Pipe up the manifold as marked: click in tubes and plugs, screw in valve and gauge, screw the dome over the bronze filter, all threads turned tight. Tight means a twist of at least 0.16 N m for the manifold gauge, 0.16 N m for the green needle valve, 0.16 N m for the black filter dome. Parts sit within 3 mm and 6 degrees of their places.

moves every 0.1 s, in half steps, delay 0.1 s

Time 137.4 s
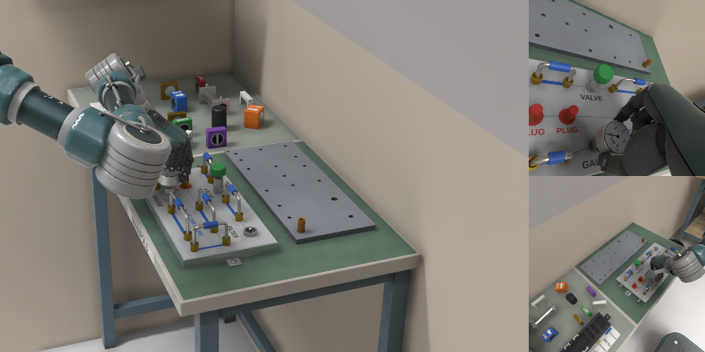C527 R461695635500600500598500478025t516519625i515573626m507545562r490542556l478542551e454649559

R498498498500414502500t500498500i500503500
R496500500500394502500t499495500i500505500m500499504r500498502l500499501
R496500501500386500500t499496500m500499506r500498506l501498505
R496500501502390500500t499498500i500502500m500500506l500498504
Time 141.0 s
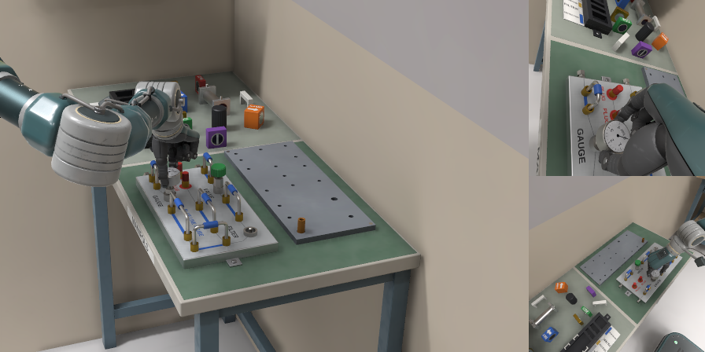C527 R460695634500600499527501596022t516522624i515572625m507545563r490542557l478541552e443632531

R498500500498588498500
R498498500499598496500
R498498500498608498500
R498498500500614498500
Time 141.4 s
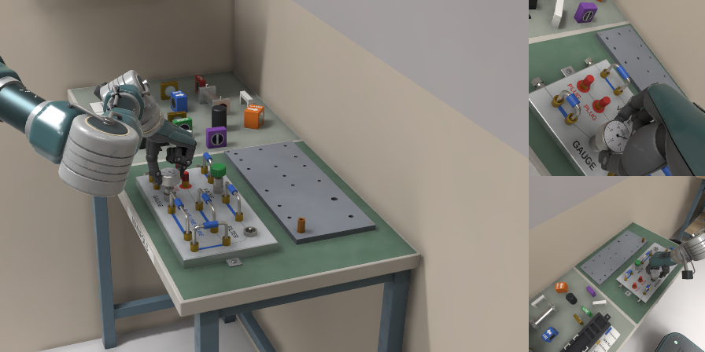C527 R460695634499600499579501561022t516522624i515572625m507545563r490542556l478542551e445638537

R498498500498612498500t500518496i502481495
R498498500498594498500t500507499i501493499e527542592
R498498500498566498500t500499500i500501500e520516567
R498498500498518500500i500501500e514482520
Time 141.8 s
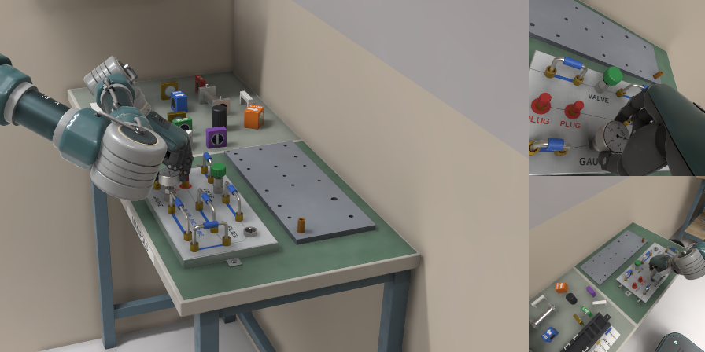C527 R460695635499600500599501490023t516521624i515572625m507545563r490542556l478542551e453649556

R498498500498472500500t501499500i500502500
R498500500500430500500t501499500i500502500
R496500500500402502500t500496500i500505500m500500501r500500501l500500501
R498498500500388502500t499495500m500499505r500500503l500498504
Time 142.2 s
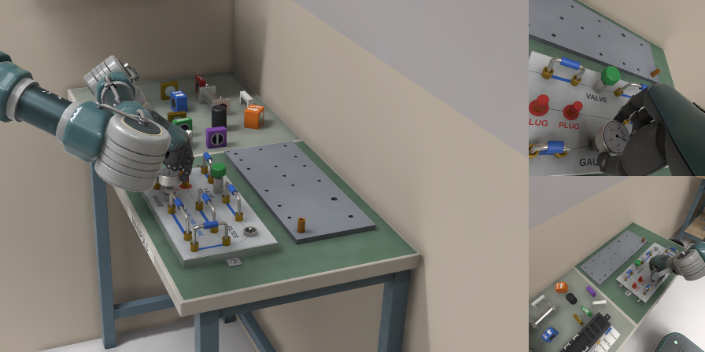C527 R461695634500600500600500501026t517519625i515575626m507545563r490542556l478542551e453645553

R498498500500386500500t499497500m500498507r500499504l500499503
R496498501502394500500t499499500m500499507r500498507l501498505
R496498501502404500500m500500506l501500503
R498498502502412502500t499500500r500500503l500500503
